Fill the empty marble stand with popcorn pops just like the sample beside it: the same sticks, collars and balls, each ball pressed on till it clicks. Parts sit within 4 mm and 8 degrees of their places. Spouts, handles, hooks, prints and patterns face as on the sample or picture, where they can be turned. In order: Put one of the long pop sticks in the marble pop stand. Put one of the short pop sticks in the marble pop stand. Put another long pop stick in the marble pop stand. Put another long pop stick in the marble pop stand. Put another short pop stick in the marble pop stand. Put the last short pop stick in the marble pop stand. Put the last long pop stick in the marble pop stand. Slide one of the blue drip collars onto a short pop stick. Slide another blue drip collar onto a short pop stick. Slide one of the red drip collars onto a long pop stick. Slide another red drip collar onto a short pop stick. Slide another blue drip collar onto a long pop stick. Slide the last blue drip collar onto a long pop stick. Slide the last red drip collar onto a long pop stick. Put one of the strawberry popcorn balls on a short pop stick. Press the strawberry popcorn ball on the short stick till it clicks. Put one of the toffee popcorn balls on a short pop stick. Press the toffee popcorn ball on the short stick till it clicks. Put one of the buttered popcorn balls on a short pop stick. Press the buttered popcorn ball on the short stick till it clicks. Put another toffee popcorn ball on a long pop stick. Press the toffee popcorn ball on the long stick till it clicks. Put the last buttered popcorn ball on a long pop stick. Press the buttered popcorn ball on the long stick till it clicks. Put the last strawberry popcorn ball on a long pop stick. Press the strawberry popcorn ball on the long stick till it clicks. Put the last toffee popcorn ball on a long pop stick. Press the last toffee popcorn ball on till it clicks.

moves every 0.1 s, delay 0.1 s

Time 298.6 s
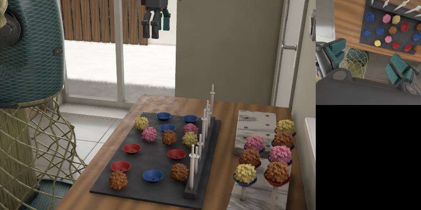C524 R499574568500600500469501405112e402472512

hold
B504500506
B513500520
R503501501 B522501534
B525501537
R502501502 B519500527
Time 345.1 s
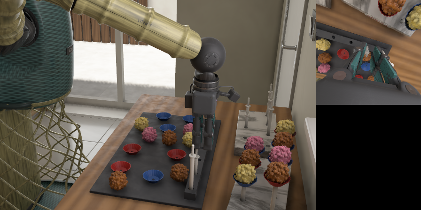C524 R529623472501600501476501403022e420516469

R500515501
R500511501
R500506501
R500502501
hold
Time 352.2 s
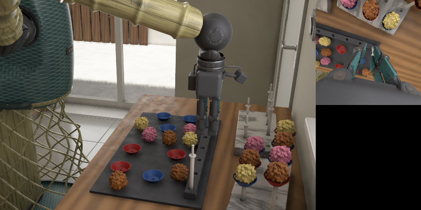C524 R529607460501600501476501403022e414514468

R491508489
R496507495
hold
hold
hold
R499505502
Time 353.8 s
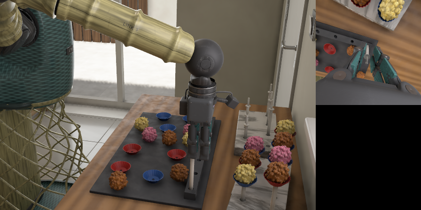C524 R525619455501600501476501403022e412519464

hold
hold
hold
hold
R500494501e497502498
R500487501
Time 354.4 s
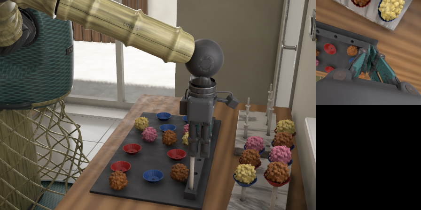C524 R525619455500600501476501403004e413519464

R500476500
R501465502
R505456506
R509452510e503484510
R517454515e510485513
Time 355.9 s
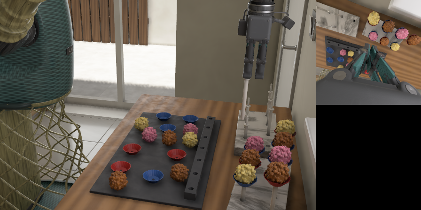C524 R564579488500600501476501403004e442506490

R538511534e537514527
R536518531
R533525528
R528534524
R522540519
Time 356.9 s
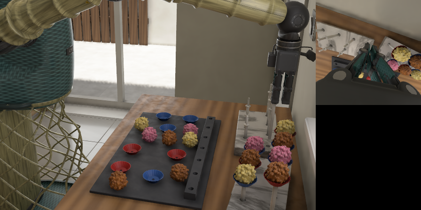C524 R589608509501600501476501403004e471525510

hold
hold
hold
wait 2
R500506501
R501512500
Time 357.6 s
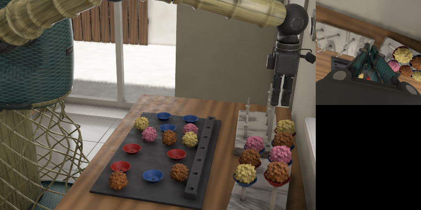C524 R589609510501600501476501403004e471525509

R501514500
R500511500
R499510501
R499511501
R500512501
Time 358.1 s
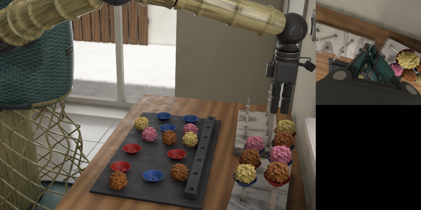C524 R589615509501600501476501403004e472528509

R500510500
R500507500
R500504501
R500502501
hold
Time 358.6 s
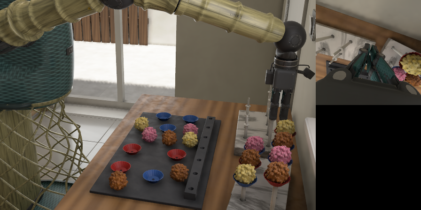C524 R589620509501600501476501403004e473530509

hold
hold
R500501501500500500516
hold
hold
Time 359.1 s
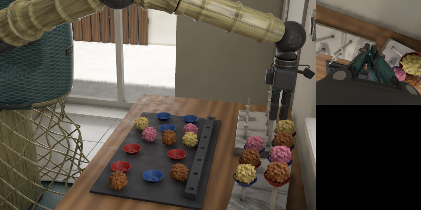C524 R589620510501600501476501403008e473530509

hold
R499496500
R499491500
R498483502e496494497
R495474506
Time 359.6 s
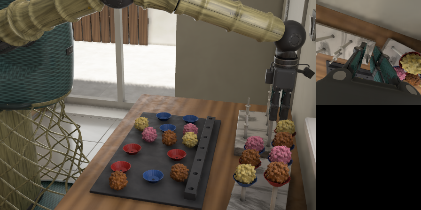C524 R589619509501600501476501403022e473529509

R487471512
R478474520
R470485527
R465497531
R464508533501500501540e480479492
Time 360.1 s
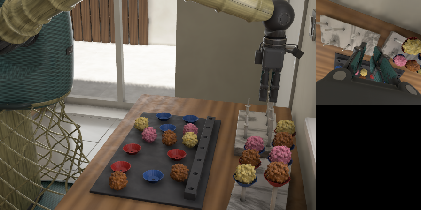C524 R580607518501600500476501403022e465516507

R463515533501500501540e483484493
R464518532500500501540e486486496
R464520532500500501527
R466521532
R466523532
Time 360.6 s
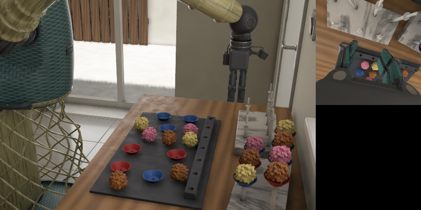C524 R560615536501600500476500403065e456506505

R466523531e496492503
R466523531
R466522530
R466523531
R469524528e504496510
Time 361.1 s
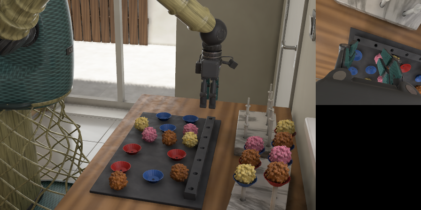C524 R542628553500600501476501403065e454500509

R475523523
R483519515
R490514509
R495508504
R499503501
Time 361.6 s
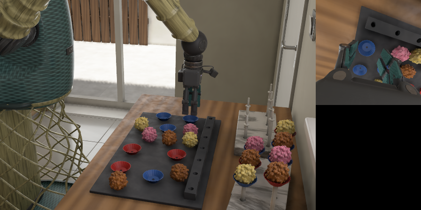C524 R530639563500600501476501403065e457498515

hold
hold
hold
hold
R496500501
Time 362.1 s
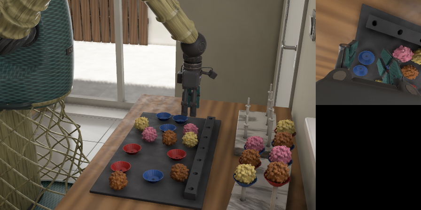C524 R529640564500600501476501403065e457499515

R492499501
R486499502
R481499503e492493498
R484500503
R489501502
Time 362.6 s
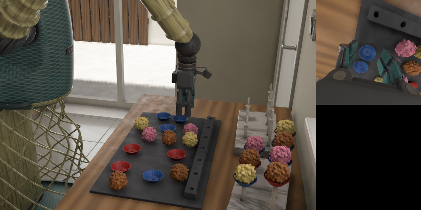C524 R524640564500600501476501403065e455496515

R495501501500499500500
R498500501
hold
hold
R501505500
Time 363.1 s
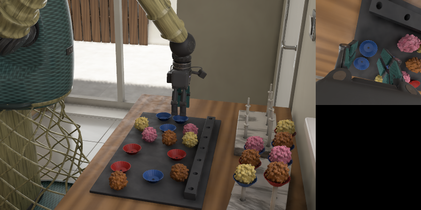C524 R521640565500600501477501403065e454495515

R501511500
R500515500
R500516500
R500513500
R500509501e505506499
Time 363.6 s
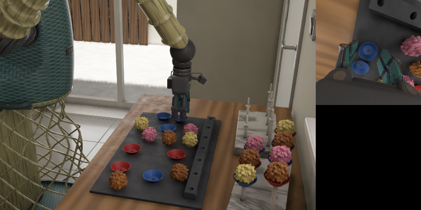C524 R521646565500600501477501403065e458498517

R499506501e503504498
R500503500
hold
hold
R499499500500501500485
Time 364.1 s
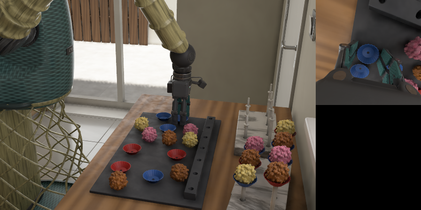C524 R521649565500600501477501403065e459500517

hold
hold
hold
hold
R500500500500500500496
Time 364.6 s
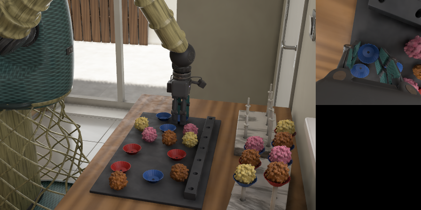C524 R521649565500600501476501403053e459499517

hold
hold
hold
hold
R500501500
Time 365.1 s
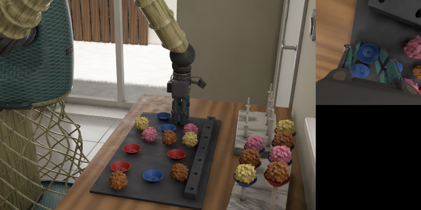C524 R521649565500600501476501403053e459500517

hold
hold
hold
hold
hold
